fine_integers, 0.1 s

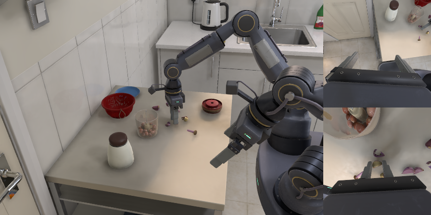R 519 -154 909, -5 9 -100, 44 -89 -10, 30. L 310 283 1150, 53 -12 -84, -21 -98 0, 110. Base. Camera 315 846 1610, 21 -82 -53, -97 -23 -3
51883,-15362,90912,-29655,-6953,386,3027,30977,28274,115034,29364,-3120,8716,11000,0,0,0

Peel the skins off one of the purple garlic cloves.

51591,-14936,91136,-29572,-7874,759,2933,30977,28275,115031,29357,-3119,8741,11000,1,-3,-2
